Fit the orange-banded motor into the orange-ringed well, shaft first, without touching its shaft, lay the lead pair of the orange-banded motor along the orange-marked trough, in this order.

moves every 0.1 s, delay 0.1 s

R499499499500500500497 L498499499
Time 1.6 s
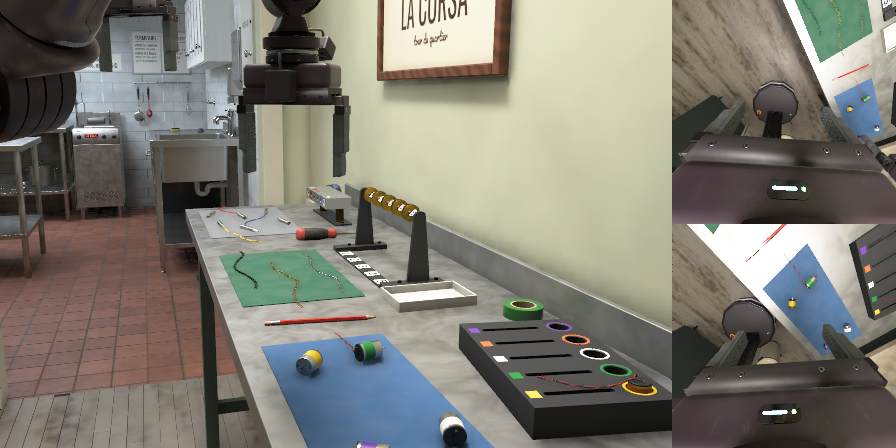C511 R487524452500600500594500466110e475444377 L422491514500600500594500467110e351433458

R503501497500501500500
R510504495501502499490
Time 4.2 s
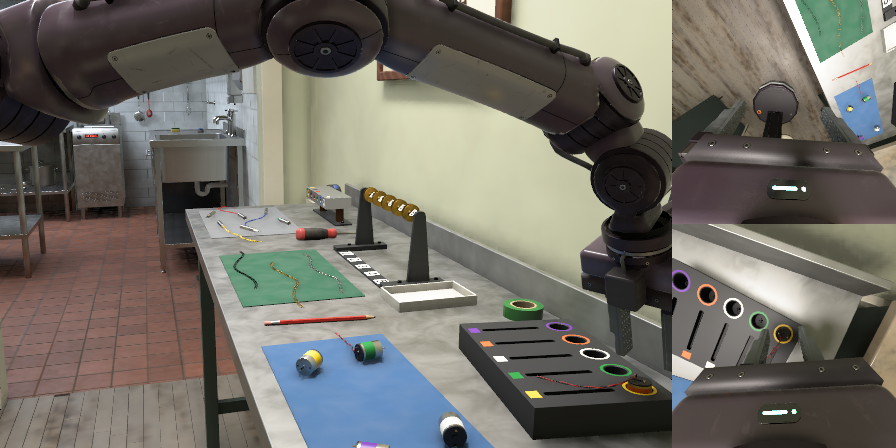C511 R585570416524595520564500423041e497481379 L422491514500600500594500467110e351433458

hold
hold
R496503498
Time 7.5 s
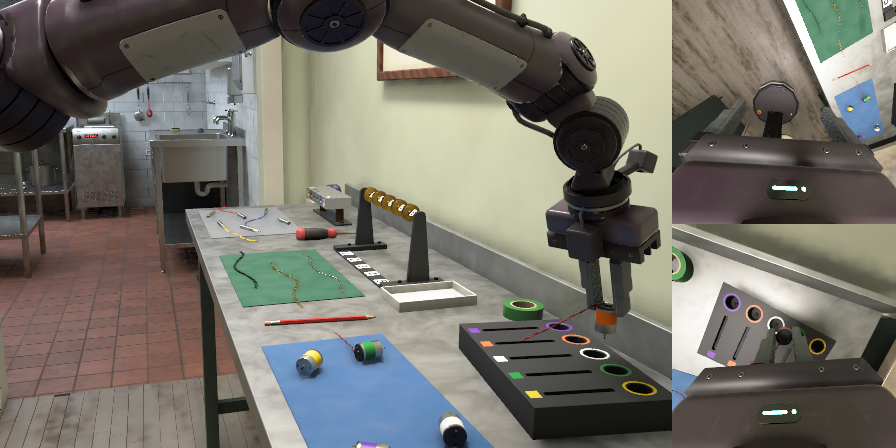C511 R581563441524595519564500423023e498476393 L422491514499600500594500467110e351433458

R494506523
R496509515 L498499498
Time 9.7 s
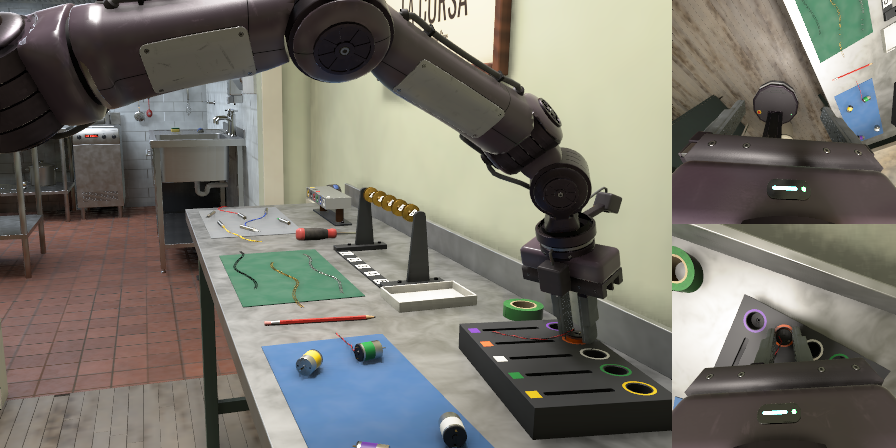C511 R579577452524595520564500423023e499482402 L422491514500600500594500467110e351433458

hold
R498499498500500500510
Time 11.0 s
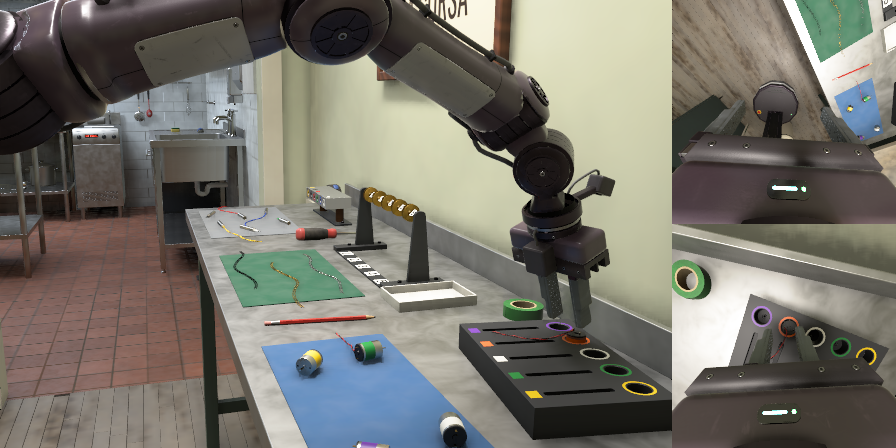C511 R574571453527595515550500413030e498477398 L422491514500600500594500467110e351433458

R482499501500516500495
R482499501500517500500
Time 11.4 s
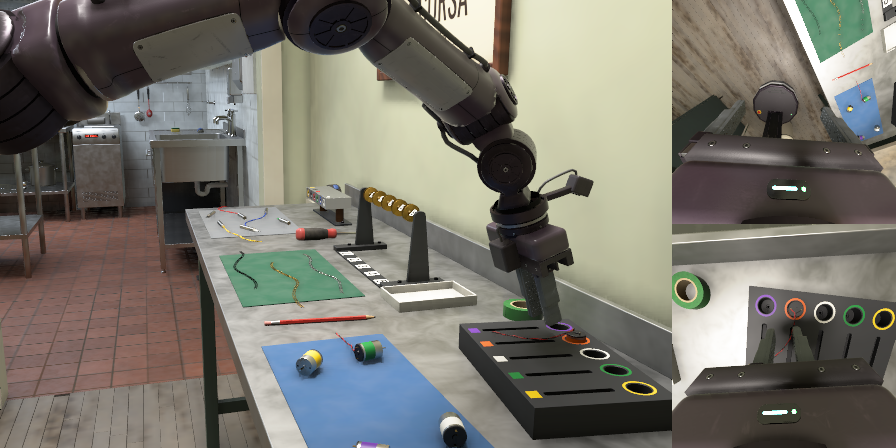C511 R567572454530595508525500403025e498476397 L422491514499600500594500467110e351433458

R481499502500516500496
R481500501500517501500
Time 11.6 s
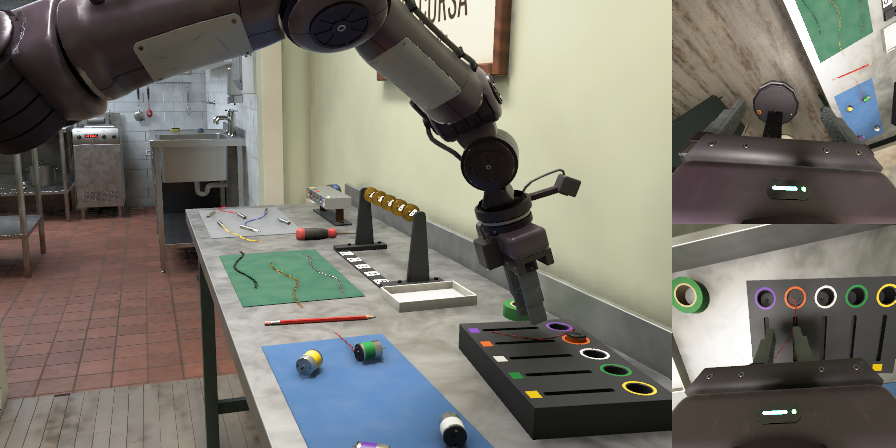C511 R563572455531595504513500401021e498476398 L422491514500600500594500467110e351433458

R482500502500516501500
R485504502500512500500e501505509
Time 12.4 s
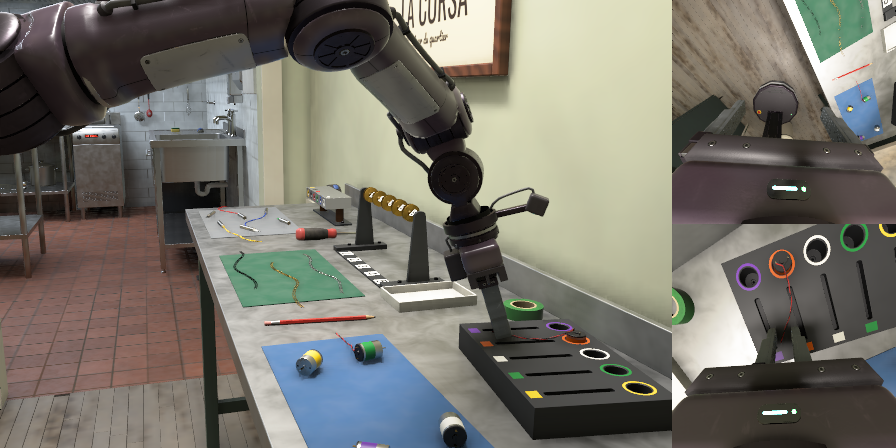C511 R555577455531595496489500401021e499480400 L422491514499600500594500467110e351433458

R499499499500500500479
hold
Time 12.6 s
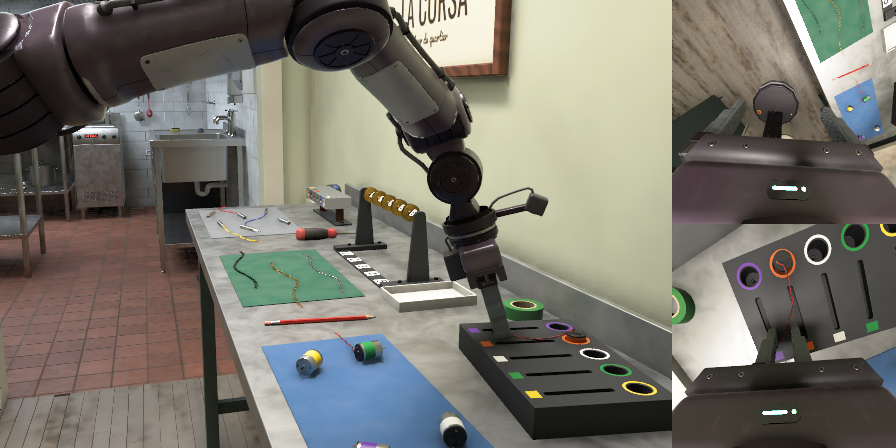C511 R555577456531595496489500401021e499480400 L422491514500600500594500467110e351433458

hold
hold
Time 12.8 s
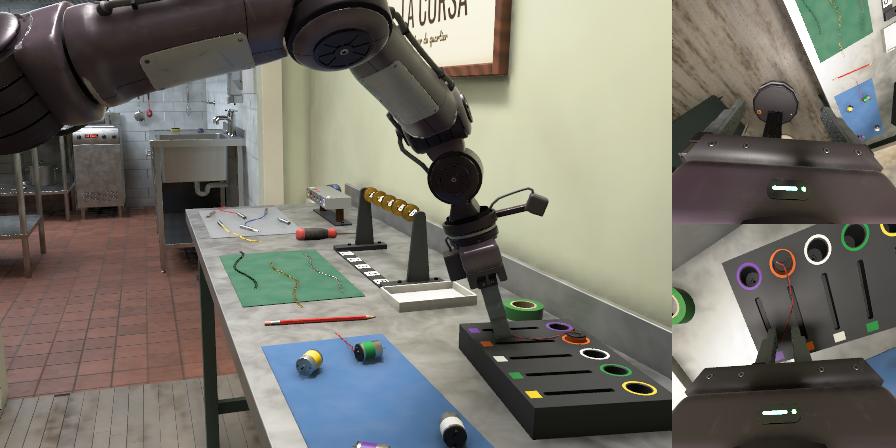C511 R555577456531595496489500401017e499480400 L422491514500600500594500467110e351433458

hold
hold
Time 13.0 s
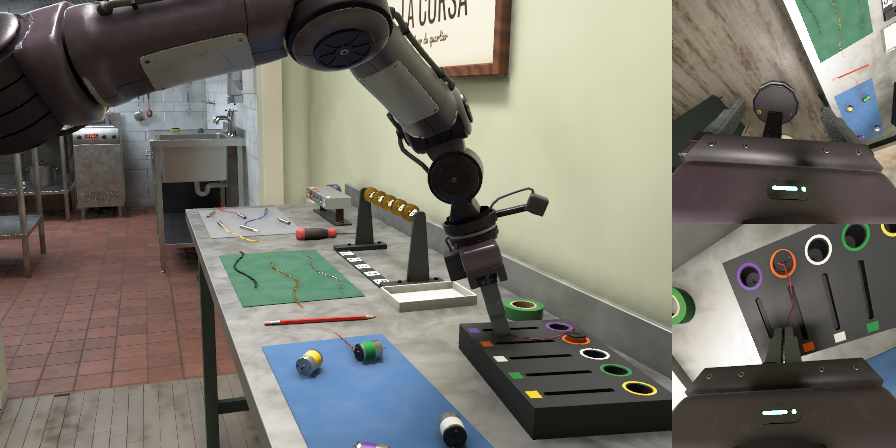C511 R556577456531595496489500401000e499480400 L422491514500600500594500467110e351433458

hold
hold
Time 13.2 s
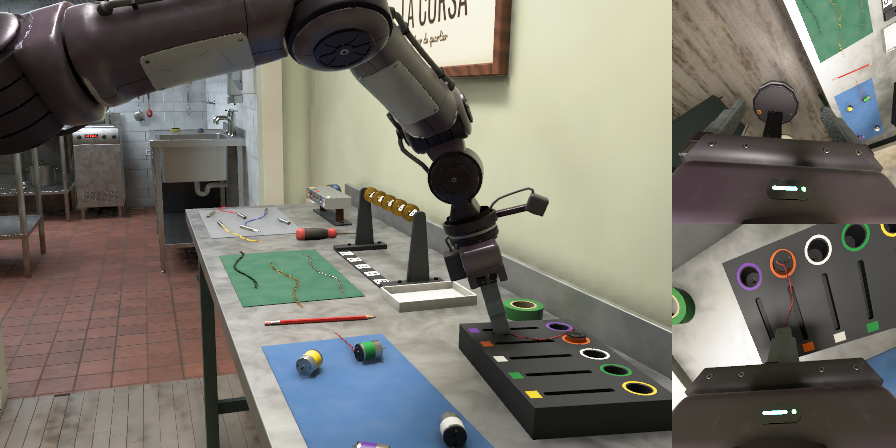C511 R556577456531595496489500401000e499480400 L422491514500600500594500467110e351433458

hold
hold
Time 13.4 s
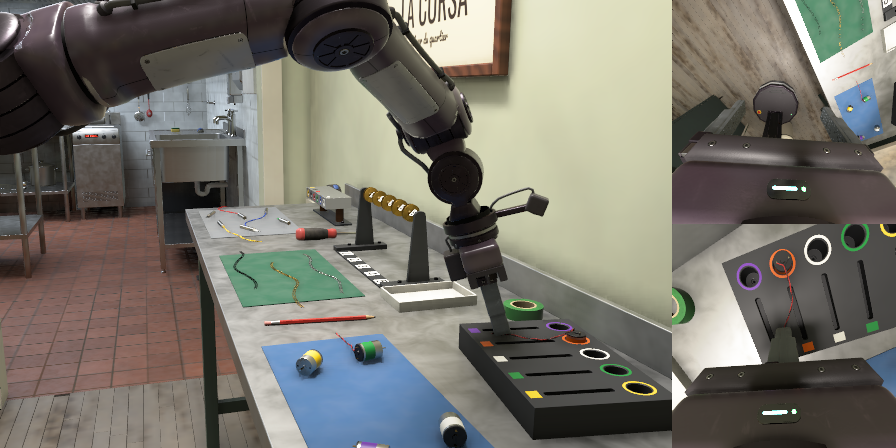C511 R556577455531595496489500401000e499480400 L422491514500600500594500467110e351433458

R498498499
R497497499
hold
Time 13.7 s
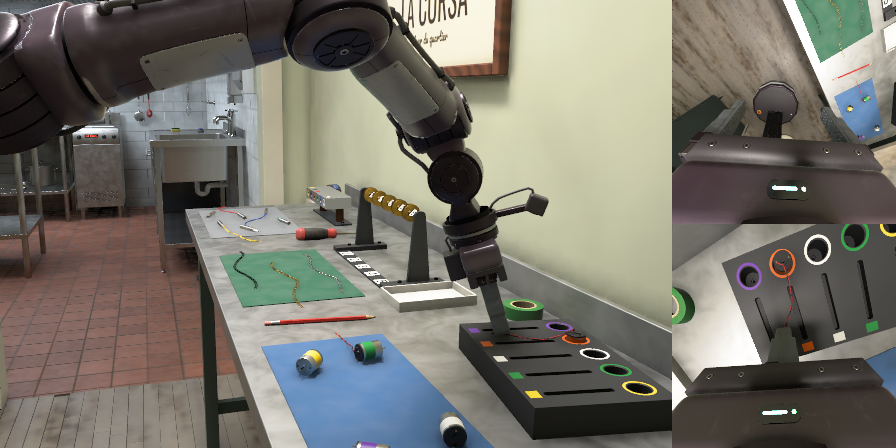C511 R555577456531595496489500401000e499480400 L422491514500600500594500467110e351433458

hold
hold
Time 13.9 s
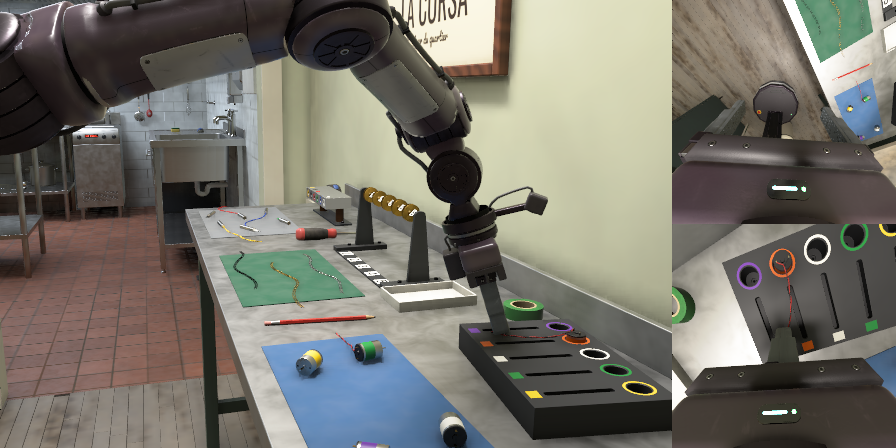C511 R555577455531595496489500401000e499480400 L422491514500600500594500467110e351433458

hold
hold
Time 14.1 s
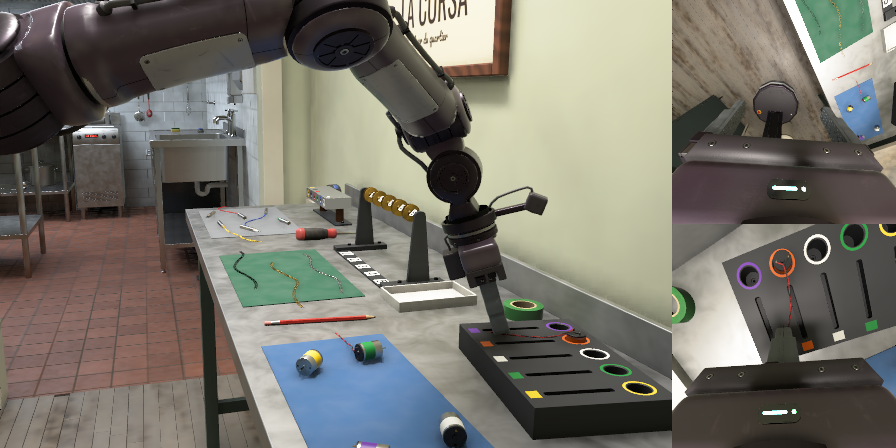C511 R555577455531595496489500401000e499480400 L422491514500600500594500467110e351433458

R498497497500495502500
R497496494500489505500
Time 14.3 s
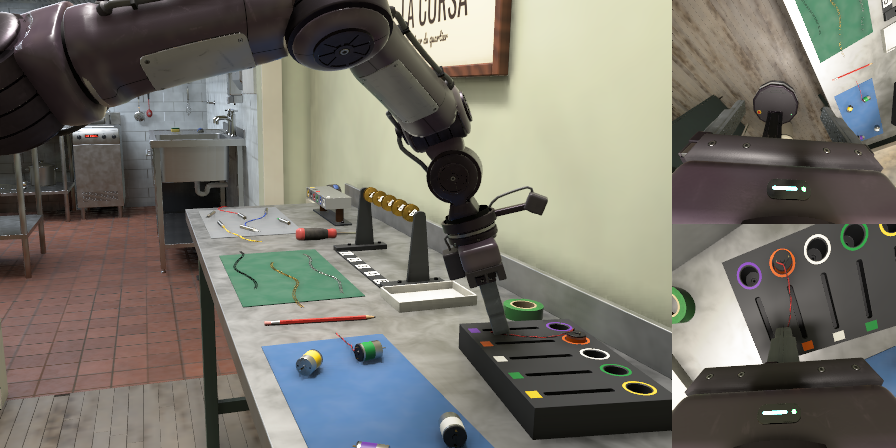C511 R555577455529596497492499400000e499480399 L422491514500600500594500467110e351433458

R497495492499486507500
R497496491499485508500
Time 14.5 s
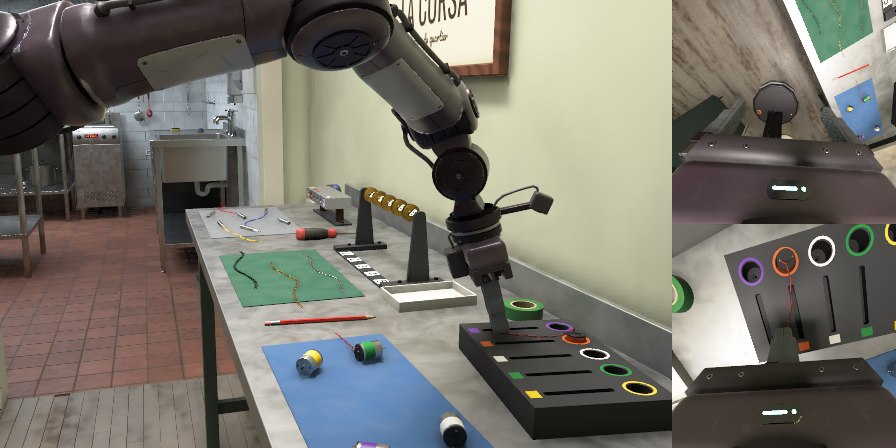C511 R555576454524597499503499400000e499480397 L422491514500600500594500467110e351433458

R497496491499485508500
R497497491499485507500
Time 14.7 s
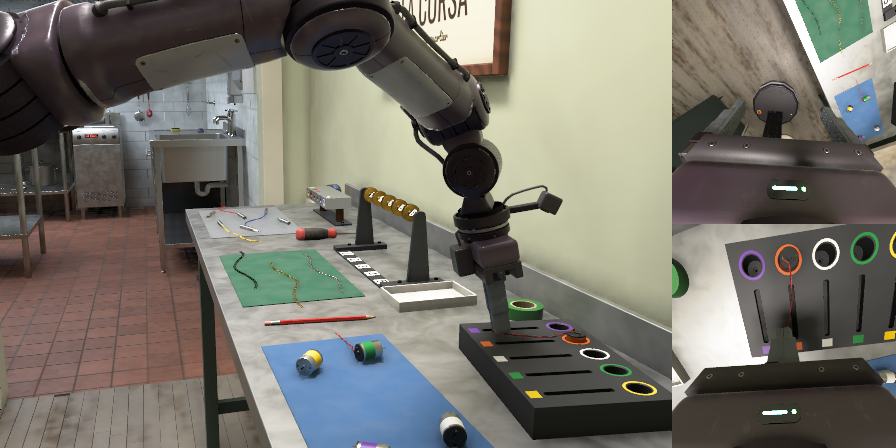C511 R554575452518598501515499401000e499480395 L422491514500600500594500467110e351433458

R497498492499485507500
R498499492499485507500
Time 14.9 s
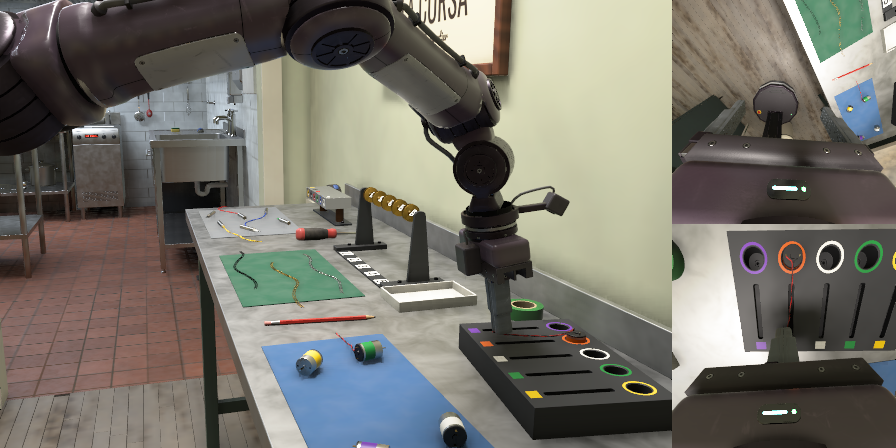C511 R554575450512599502526499404000e499480395 L422491514500600500594500467110e351433458

R498500493499489505500
R498502496500495503500
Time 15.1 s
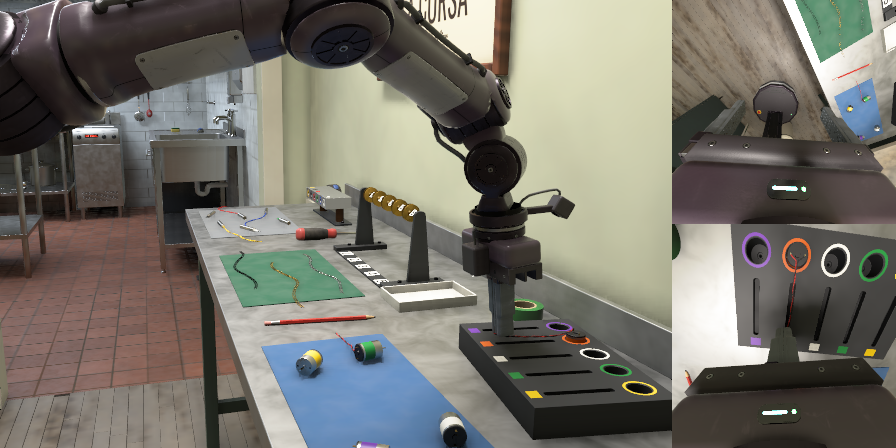C511 R554576449508600503535500406000e499479396 L422491514500600500594500467110e351433458

R499503498500498501500
R500503498
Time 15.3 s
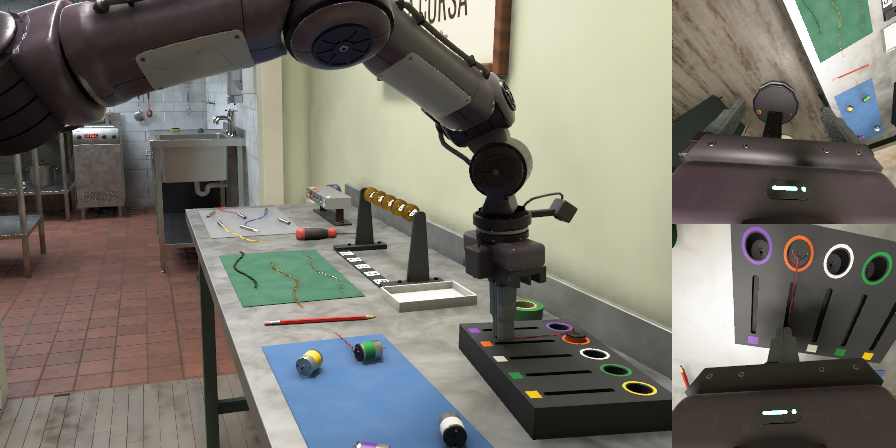C511 R554577449507600503537500407000e499480397 L422491514500600500594500467110e351433458

R501501499
R501500500500500500500
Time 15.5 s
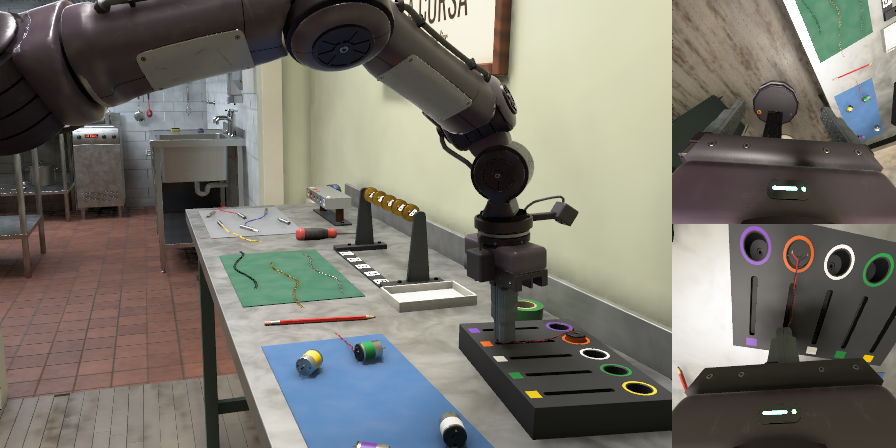C511 R555577449507600503537500407000e499480398 L422491514500600500594500467110e351433458

R500499500
hold
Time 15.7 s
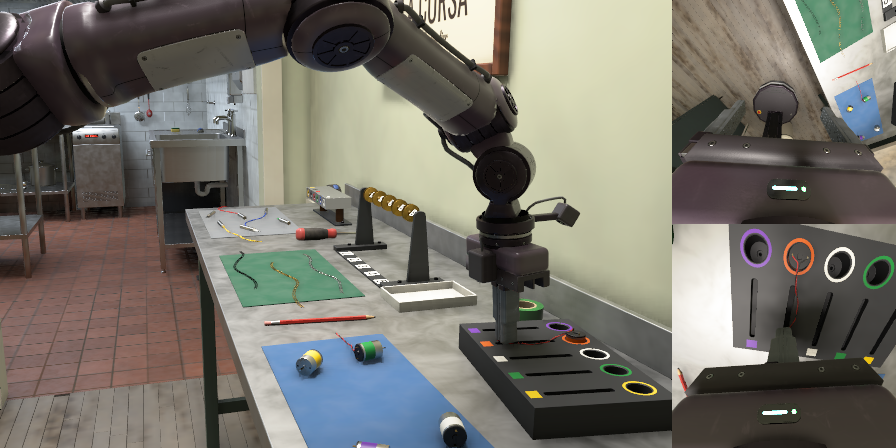C511 R555578449506600503537500407000e499480399 L422491514500600500594500467110e351433458

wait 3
R498498498
hold
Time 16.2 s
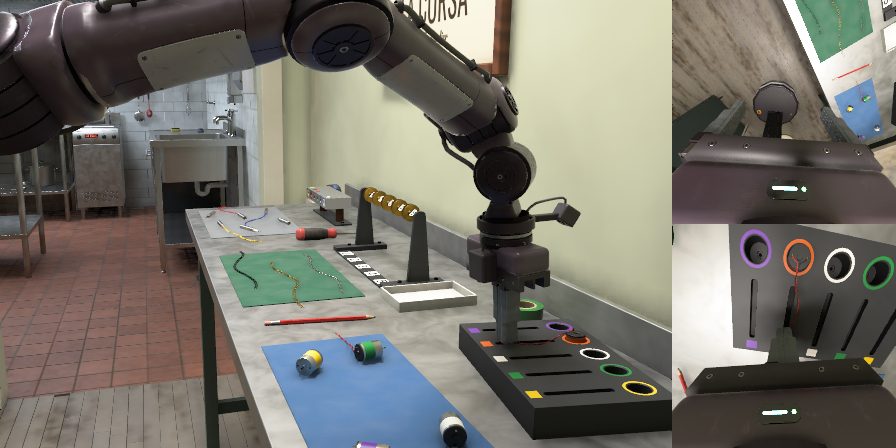C511 R555577449507600503537500407000e499480398 L422491514500600500594500467110e351433458

hold
hold
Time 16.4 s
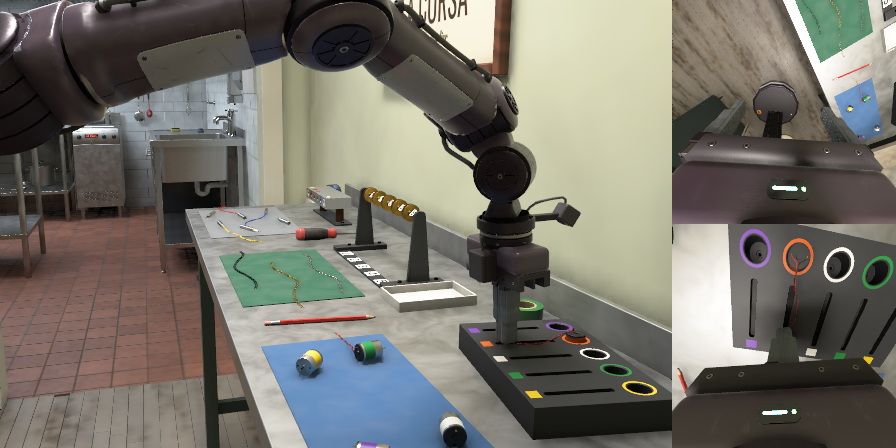C511 R555577449506600503537500407000e499480398 L422491514500600500594500467110e351433458

hold
R498498499500500500516
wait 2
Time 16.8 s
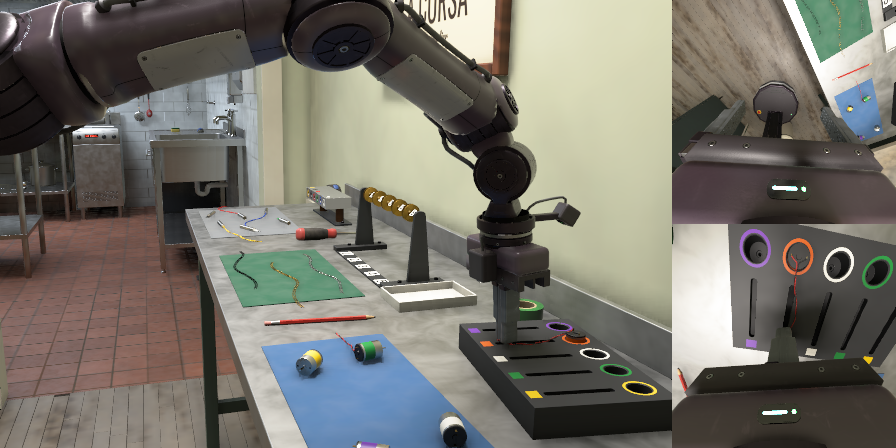C511 R555577449506600503537500407000e499480398 L422491514500600500594500467110e351433458

R499499499
hold
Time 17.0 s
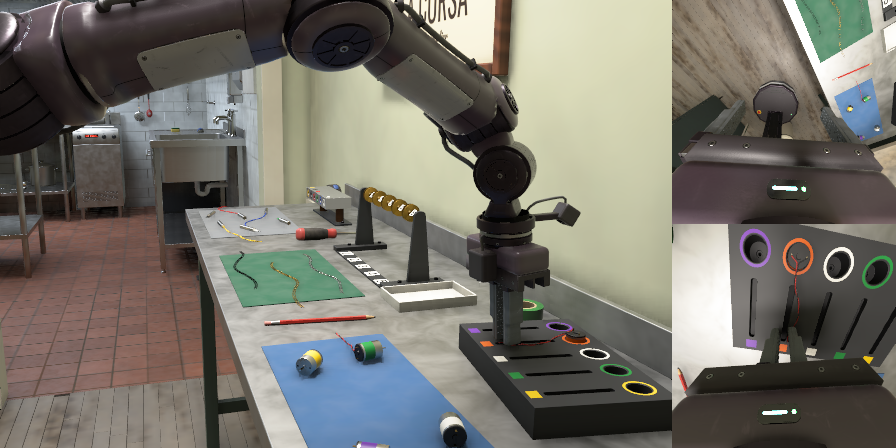C511 R555577449506600503537500407016e499480398 L422491514500600500594500467110e351433458

hold
R498497499
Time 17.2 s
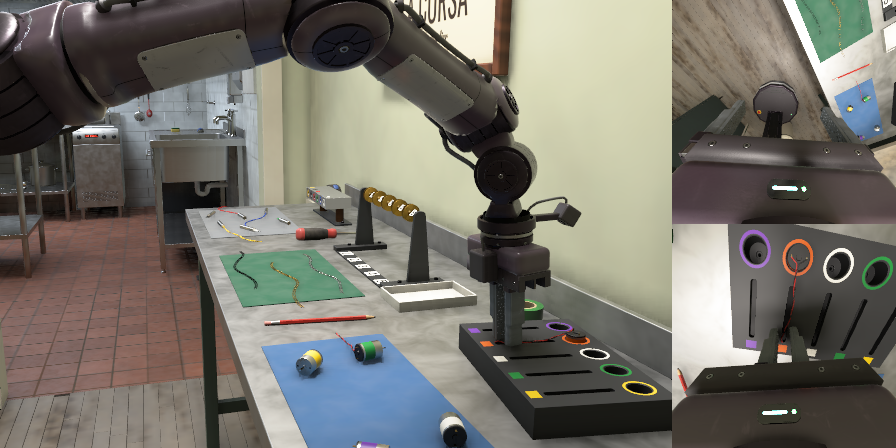C511 R555577449506600503537500407016e499480399 L422491514500600500594500467110e351433458

R498491499
R497483499500500500508
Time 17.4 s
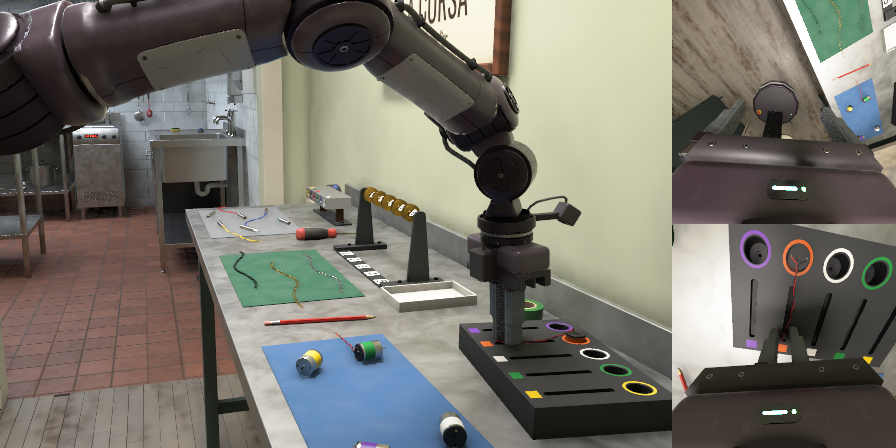C511 R555576449506600502537500407016e499479398 L422491514499600500594500467110e351433458

R494475498
R489469497500500500526
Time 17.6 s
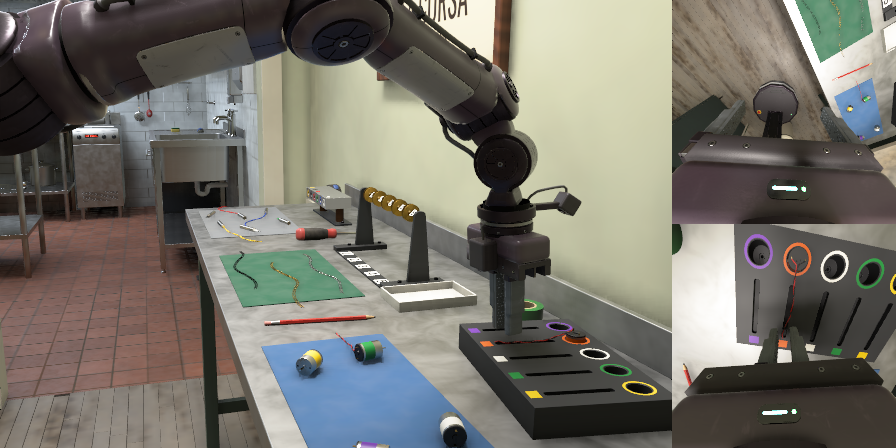C511 R554571449506600503537500407016e498478396 L422491514499600500594500467110e351433458

R482465497
R478465496500500500534e495486486
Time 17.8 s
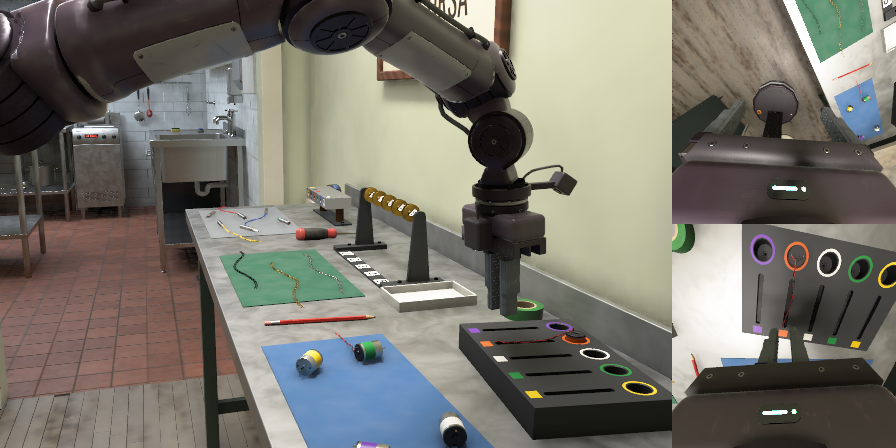C511 R551563448506600503537500407030e497476392 L422491514499600500594500467110e351433458

R481472496e494483491
R486481497e495485498
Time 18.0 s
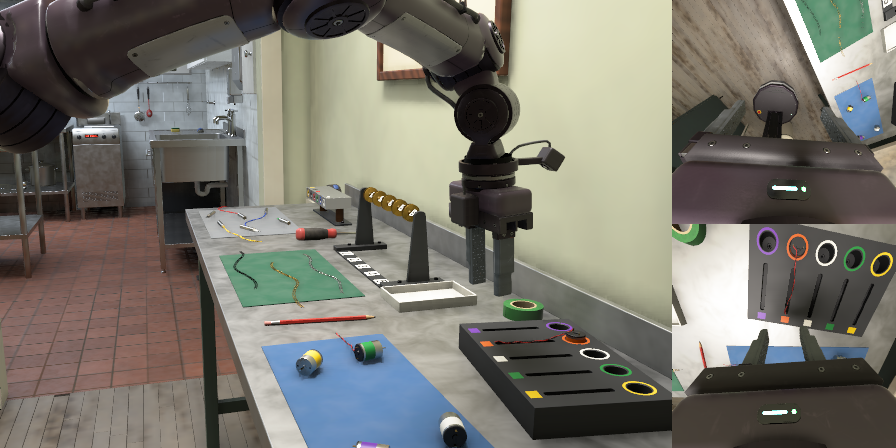C511 R547557447507600503537500407050e496472389 L422491514500600500594500467110e351433458

R492491498e497491502
R497497499
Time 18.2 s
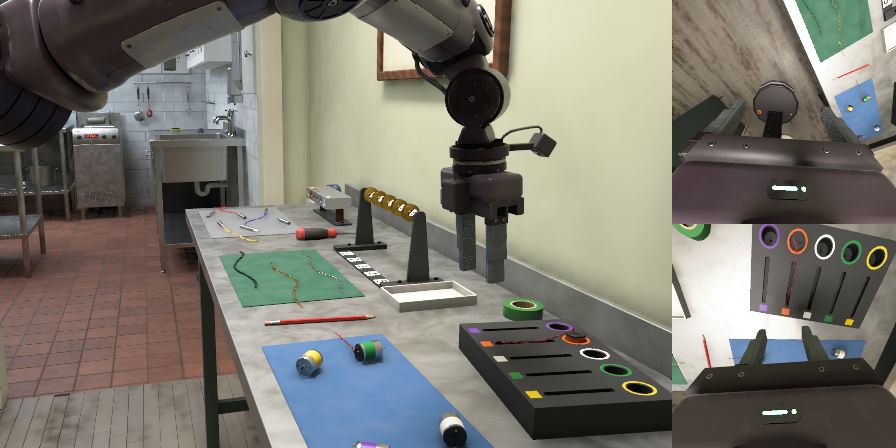C511 R545555447506600503537500407050e495470388 L422491514500600500594500467110e351433458

hold
hold
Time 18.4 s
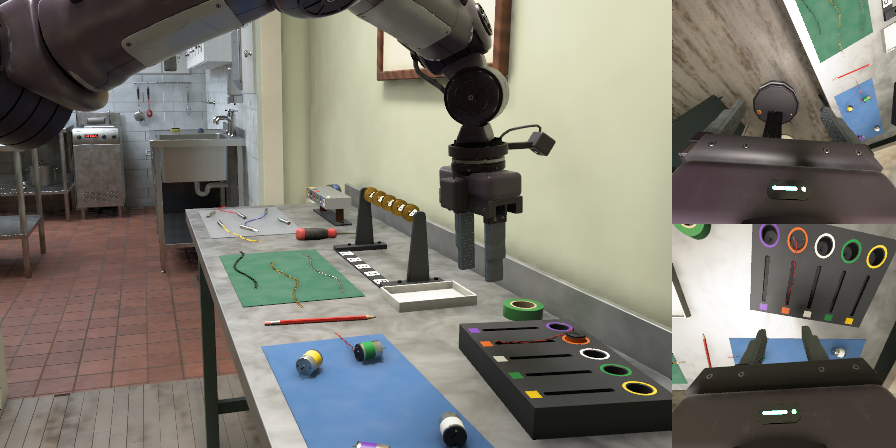C511 R546555447506600503537500407050e495470388 L422491514499600500594500467110e351433458

R504504499500502499495
R510510500500505499484
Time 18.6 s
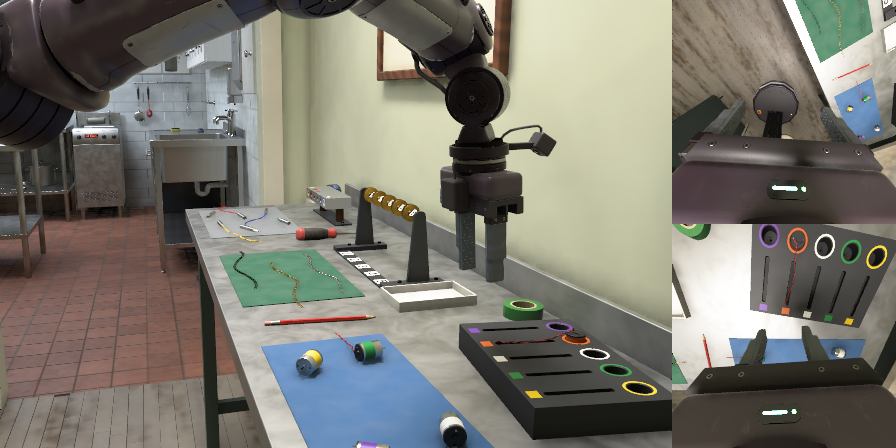C511 R547556447507600503536500407050e495470389 L422491514500600500594500467110e351433458

R519518500500508498500
R528525500501511497473
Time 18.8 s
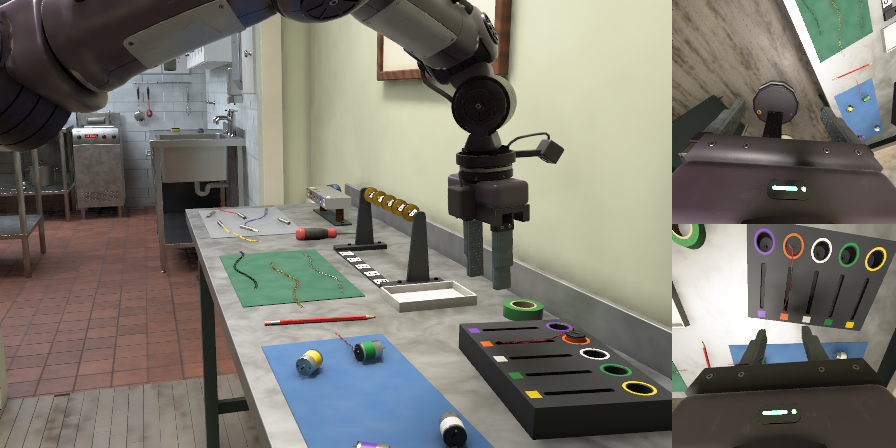C511 R551560448508600502530500405036e496471392 L422491514500600500594500467110e351433458

R531528500501512497500
R529527500501511497497
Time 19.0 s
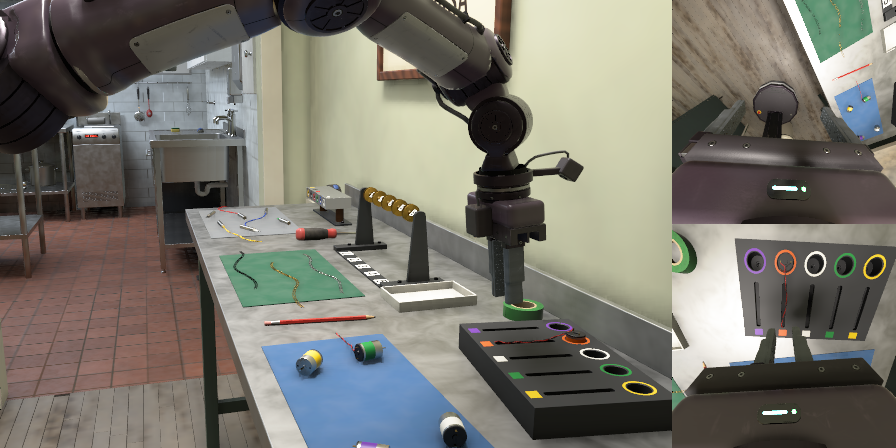C511 R558567448510599502521499402023e497474398 L422491514500600500594500467110e351433458

R520522500501508498500
R510517500501505499500
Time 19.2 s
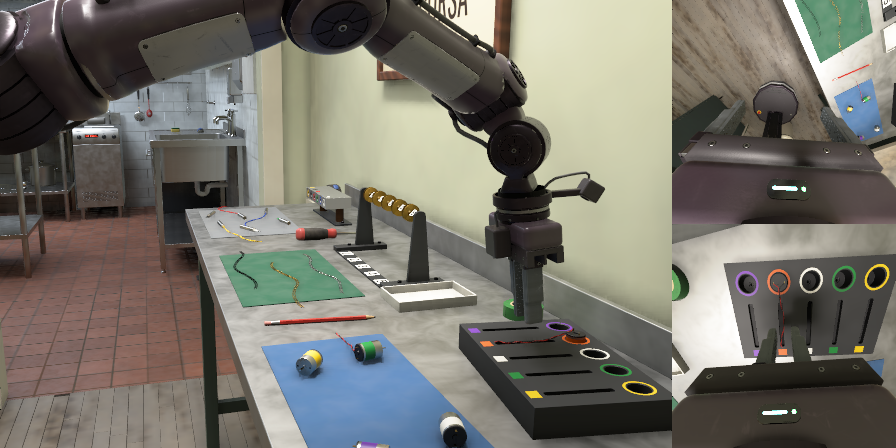C511 R563572448511599501515499401020e498477403 L422491514499600500594500467110e351433458

R503514500
R500511499
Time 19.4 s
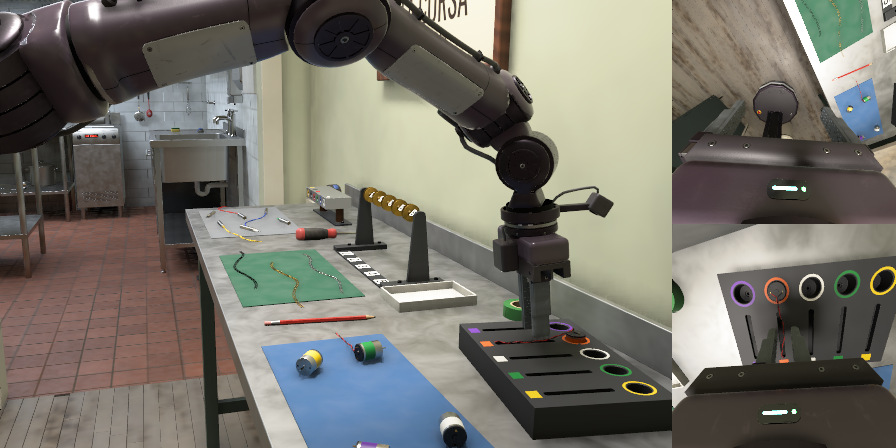C511 R565576448511599501513500401020e498479405 L422491514500600500594500467110e351433458

R499506498
R499501499500500499500
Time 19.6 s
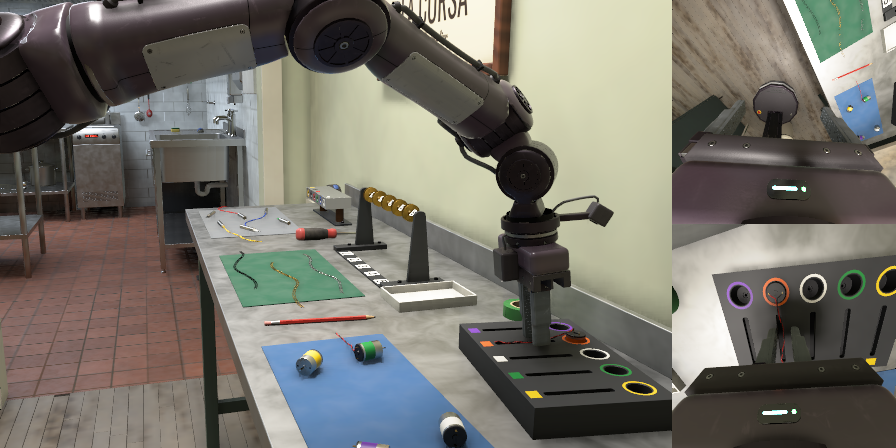C511 R565578448511599501513500401020e498480405 L422491514500600500594500467110e351433458

hold
R498498499500500500480
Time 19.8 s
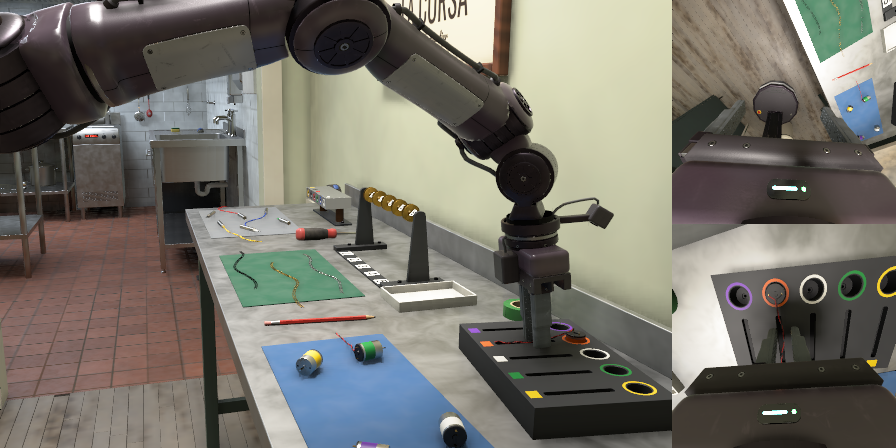C511 R565578448512599501513500401020e498480405 L422491514500600500594500467110e351433458

hold
hold
hold
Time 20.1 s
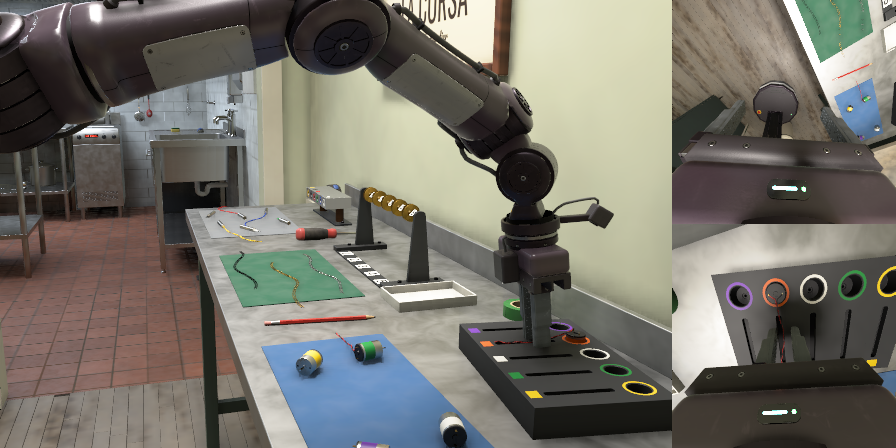C511 R565578448512599501513500401018e498480405 L422491514500600500594500467110e351433458

hold
hold
